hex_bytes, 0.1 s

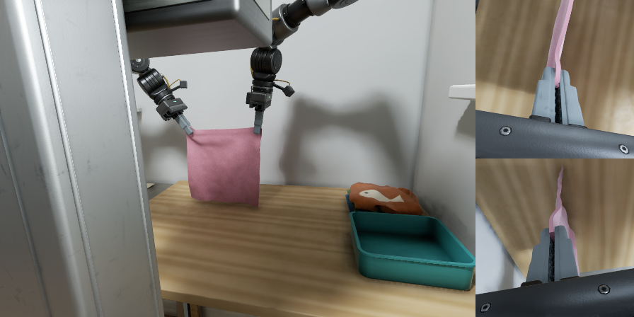R 58 119 870, -15 98 10, -28 5 -96, 3. L -172 120 939, 58 80 -12, -28 6 -96, 3. Base. Camera 388, -1 24 97, 100 5 0

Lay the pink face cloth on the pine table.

80C86383982B7EC7F8FFF7D98628378257E9819FFF800800800
